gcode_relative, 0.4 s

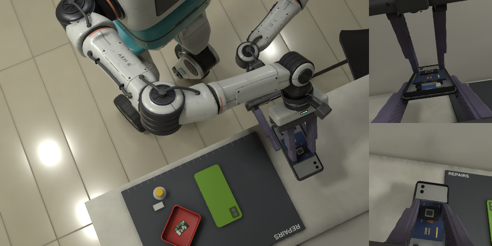R 605 -38 146, 54 -19 -82, -33 -95 0, 43. L 566 -25 111, 95 -32 -1, -32 -95 0, 76. Camera 553 -395 1218, -18 17 -97, 68 73 0

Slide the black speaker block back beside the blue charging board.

T1 G91 G1 X0.0 Y0.1 Z-2.0 A0.0 B0.0 C0.0 S32.0
T2 G91 G1 X0.0 Y0.0 Z0.0 A0.0 B0.0 C0.0 S60.0
